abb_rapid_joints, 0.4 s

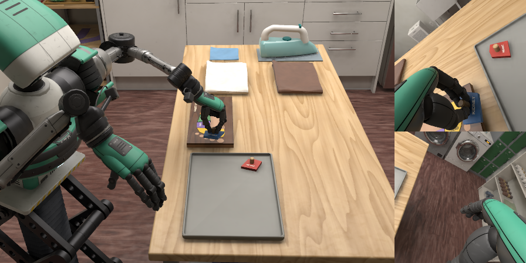R joints 105 60 -64 122 -102 97 -122, 458 -185 285, 0 0 -100, 100 0 0, 96, tips 15 -12 123, 21 106 124, 4 106 125, -13 107 122, -28 104 102. L joints 120 104 -115 135 51 -74 65, 405 399 78, 0 -1 -100, -88 -48 0, 5, tips 15 -35 124, 25 -56 126, 7 -55 125, -10 -42 57, -22 -42 52. Torso joints 230. Base. Camera 871 -806 899, -34 77 -54, 92 38 -3
T_ROB_R: MoveAbsJ [105.4,59.9,-63.9,121.7,-102.2,97.4,-122.3], vmax, fine, tool0;
T_ROB_R: g_MoveTo 96.0;
T_ROB_R: Set_thumb [15.0,-12.0,123.1];
T_ROB_R: Set_index [21.1,105.6,124.2];
T_ROB_R: Set_middle [4.0,106.3,125.3];
T_ROB_R: Set_ring [-12.5,106.7,121.6];
T_ROB_R: Set_little [-28.1,104.4,102.2];
T_ROB_L: MoveAbsJ [120.3,104.5,-115.0,135.0,51.2,-73.7,64.9], vmax, fine, tool0;
T_ROB_L: g_MoveTo 5.2;
T_ROB_L: Set_thumb [15.2,-35.2,124.1];
T_ROB_L: Set_index [24.9,-56.1,125.8];
T_ROB_L: Set_middle [6.7,-54.8,125.3];
T_ROB_L: Set_ring [-10.1,-42.3,56.7];
T_ROB_L: Set_little [-22.2,-41.6,51.8];
Set_torso [230.2];
Set_base [0.0,0.0,0.0];

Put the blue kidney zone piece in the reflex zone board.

T_ROB_R: MoveAbsJ [105.3,59.9,-64.1,121.8,-102.4,97.3,-122.3], vmax, fine, tool0;
T_ROB_L: MoveAbsJ [120.5,116.9,-110.5,121.5,80.4,-57.9,3.0], vmax, fine, tool0;
T_ROB_L: g_MoveTo 0.0;
T_ROB_L: Set_thumb [16.8,-44.2,121.3];
T_ROB_L: Set_index [22.9,-50.7,123.9];
T_ROB_L: Set_middle [6.2,-51.9,124.1];
T_ROB_L: Set_ring [-10.2,-42.4,56.4];
T_ROB_L: Set_little [-21.9,-41.3,51.6];
Set_torso [231.5];
Set_base [0.0,0.1,0.0];
